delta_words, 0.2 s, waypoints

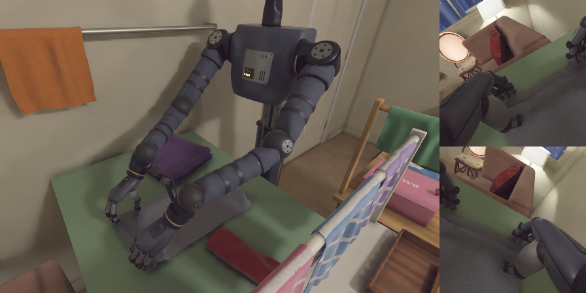R -289 606 523, 8 98 -20, -76 -7 -64, 42, tips 15 18 124, 21 76 125, 4 75 125, -12 76 122, -28 78 109. L -187 605 401, -19 98 12, 76 7 65, 42, tips 14 -19 124, 21 -75 125, 4 -76 125, -13 -76 121, -28 -78 109. Base. Camera 1441, 1 53 85, 100 -3 0

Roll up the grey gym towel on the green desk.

R right 13 up 9 away 11 tipaway 0 open 2t500500500i500500500m500501500r500500500l500500500 L right 13 up 9 away 11 tipaway 0 open 2t501502500i500499500m500500500r500499500l501500500 B500500500
